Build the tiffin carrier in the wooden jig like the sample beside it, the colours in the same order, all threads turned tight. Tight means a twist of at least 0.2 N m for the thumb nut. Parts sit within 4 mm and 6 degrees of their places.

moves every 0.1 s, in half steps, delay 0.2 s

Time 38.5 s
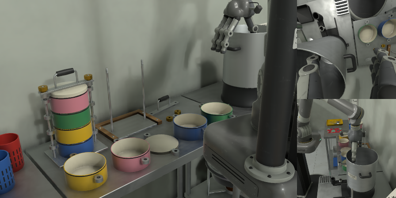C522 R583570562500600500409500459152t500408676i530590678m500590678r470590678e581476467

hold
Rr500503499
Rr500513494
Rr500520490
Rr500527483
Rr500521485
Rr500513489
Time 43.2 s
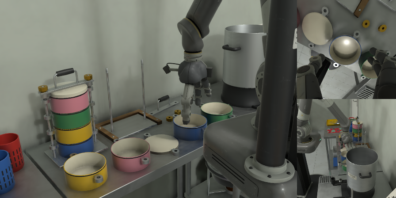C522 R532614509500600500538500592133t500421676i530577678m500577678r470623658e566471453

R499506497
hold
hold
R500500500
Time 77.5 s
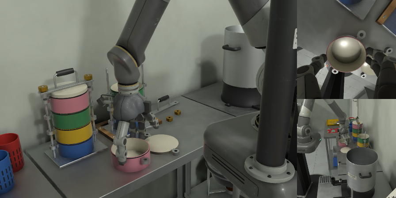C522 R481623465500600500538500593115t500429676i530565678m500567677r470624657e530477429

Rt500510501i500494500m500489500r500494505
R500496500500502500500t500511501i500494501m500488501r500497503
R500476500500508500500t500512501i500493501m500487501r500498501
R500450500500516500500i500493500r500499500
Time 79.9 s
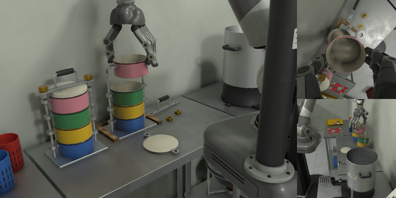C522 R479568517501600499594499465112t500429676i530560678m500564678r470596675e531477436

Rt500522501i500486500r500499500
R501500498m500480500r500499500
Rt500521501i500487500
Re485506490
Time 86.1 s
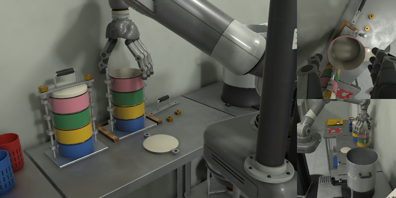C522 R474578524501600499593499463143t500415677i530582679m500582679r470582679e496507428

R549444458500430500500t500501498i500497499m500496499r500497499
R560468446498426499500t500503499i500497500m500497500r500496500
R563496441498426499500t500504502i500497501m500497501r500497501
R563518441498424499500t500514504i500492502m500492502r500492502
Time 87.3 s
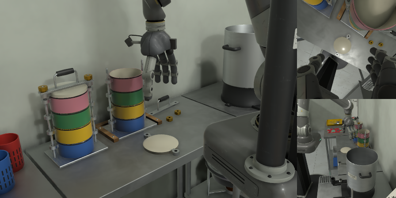C522 R503588497500600499532500595136t500420676i530578678m500578678r470578678e542472419

R506590494500426500500
R504590497499426502500
R503590499501426503500e455524542
R503584499501432503500e458526541
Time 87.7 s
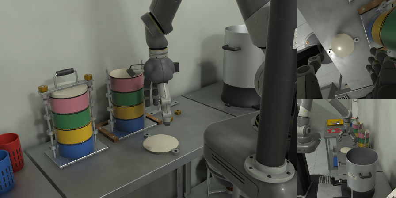C522 R504609495501600499474501597136t500419676i530579678m500579678r470578678e536474427

R503568499499454502500
R502550501500476500500
R502526501
hold
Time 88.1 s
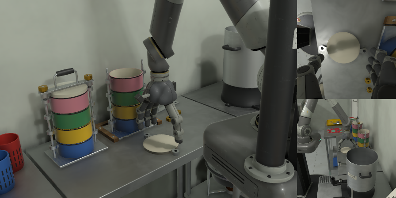C522 R505626495501600499436501577136t500419676i530579678m500579678r470578678e527479436

R500498500501500503500
hold
R500500500
R500502500
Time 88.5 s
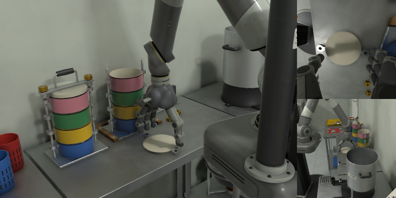C522 R505628495500600500434500575136t500419676i530579678m500579678r470578678e525481438

R501512498
R501522498
R503522499
R504516497
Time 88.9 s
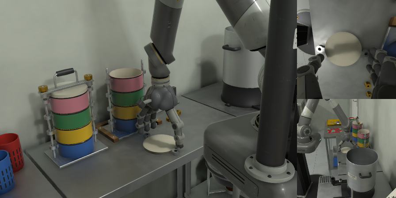C522 R505630494500600500434500575136t500419676i530579678m500579678r470578678e525481439

R512508486
R521502473
R529502463
R529502461m500499500
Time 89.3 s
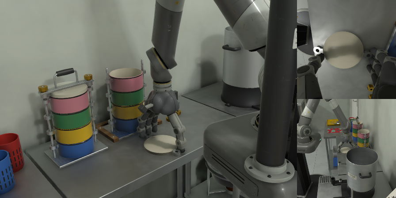C522 R506632493500600500434500575137t500419676i530580678m500580678r470580678e524482440

R525502466i500498500
R518502475m500498500
R510506485503500504500r500498500
R505510496508498506500i500498500
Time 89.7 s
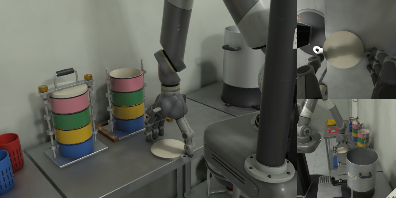C522 R512632485500600500434499576138t500419676i530580678m500580678r470580678e529479437

Rm500499501
R500502500500500500500m500499501
Rr500499501
R500502500
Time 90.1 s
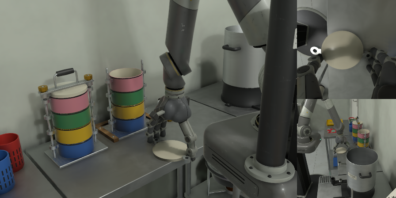C522 R513634484496600505434494575137t500419676i530579678m500579678r470579678e532477438

Rt500504500i500494500m500495500r500495500
R499502502t500511500m500489500r500489500
R498502504t500507500i500494500r500490500
R498502504t500504502i500497501m500499501r500500501
R496502503t500511503i500494502m500496502r500499502
Rt500517504i500492502m500493502r500497502
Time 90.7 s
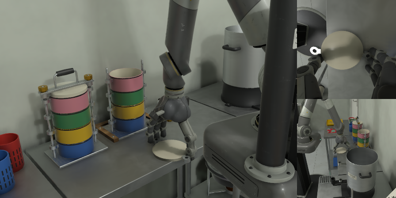C522 R513634484496600505434494575132t500421675i530575677m500576677r470574677e532477438

Ri500491502m500491502
Rt500516502i500488502m500488502r500494501
R500500500498502499500
R500476500498508499500
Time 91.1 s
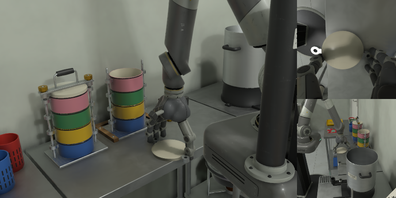C522 R512633485496600505434493575131t500423677i530575678m500577678r470573679e531477438

R500448500496518500500r500497501
R496428503496530500500r500497501
R495418504498540499500e562472460
R494414506499544497500e573472469
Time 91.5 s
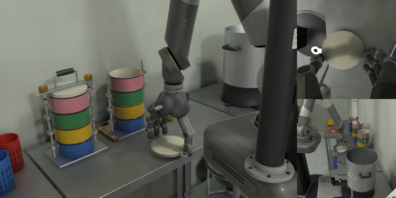C522 R512628485496600504440494580131t500423677i530575678m500577678r470568680e535475433

R493410510498548499500e575478478
R488406514498550499500e577480491
R479400523499554497500e570486505
R472396535499560497500
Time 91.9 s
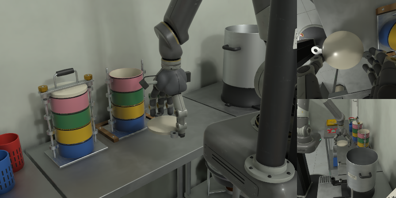C522 R511609486498600504469495595130t500424677i530575678m500577678r470566680e551469426

R461398547499562497500
R451404558501564498500
R443414565501562498500
R441424568501560498500
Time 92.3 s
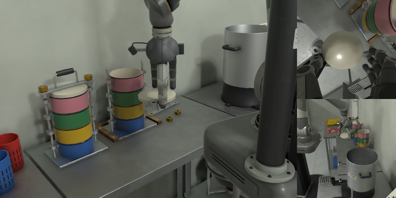C522 R505587493500600504513496599130t500424677i530575678m500577678r470566680e561467427

R439442572501558498500
R436462575502556501500
R443486565502542501500
R460502549502522501500
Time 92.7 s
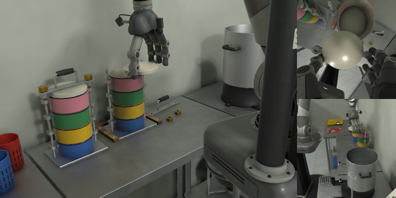C522 R493570508504600503557495582130t500424677i530575678m500577678r470566680e538473424

R478506529502508501500
R492502511
hold
hold
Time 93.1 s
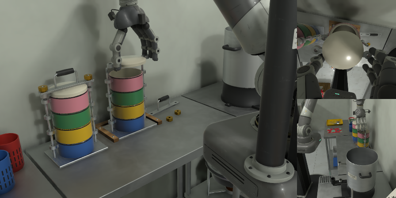C522 R484569519505600503573494569130t500424677i530575678m500577678r470566680e522482429

hold
R499500502
R497500505502500501500
R496500507
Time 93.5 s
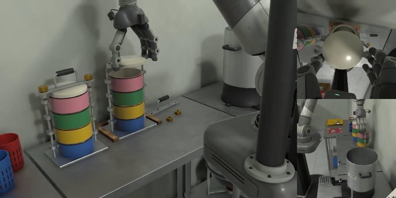C522 R483569519504600503573494569130t500424677i530575678m500577678r470566680e522482429

R494500508
R494500508
R496500507502502501500
R496500507
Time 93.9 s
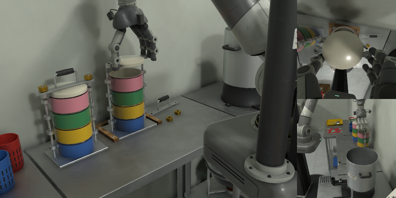C522 R482569521504600504573494568130t500424677i530575678m500577678r470566680e521482430

R496500507
R494502508
R494502508
R497502505
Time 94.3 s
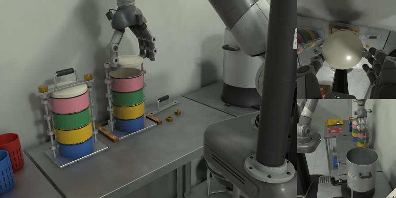C522 R481569522504600505573494568130t500424677i530575678m500577678r470566680e520483431

R498506504
R499508502
R500508500
R500508500
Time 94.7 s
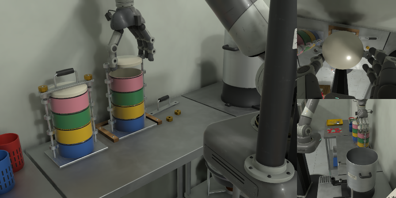C522 R480570523504600505573494568130t500424677i530575678m500577678r470566680e518484432

R500506500
R501504498
R501502498
hold
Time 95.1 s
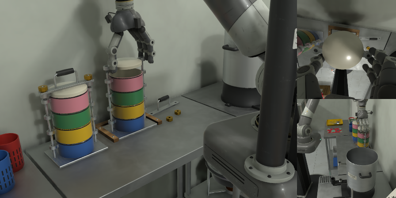C522 R480572524504600505573494568130t500424677i530575678m500577678r470566680e518485432

hold
R500514500e490506497
R500530500
R500532500t500514501m500487502r500500499
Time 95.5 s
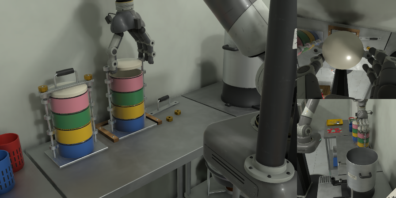C522 R480573523504600505573494568130t500424677i530575678m500577678r470566680e518485432

R502524501
R503512499
hold
hold
